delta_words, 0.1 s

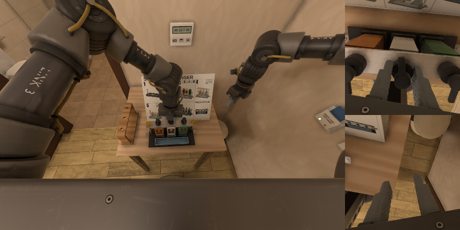R 313 485 403, 0 100 0, 88 0 48, 34. L -8 544 327, 0 100 0, 100 0 -8, 29. Base. Head 0 56. Camera 1495, 0 83 56, 100 0 0

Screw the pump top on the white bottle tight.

R right 0 tipaway 0 L right 0 tipaway 0 open 40 B500500500
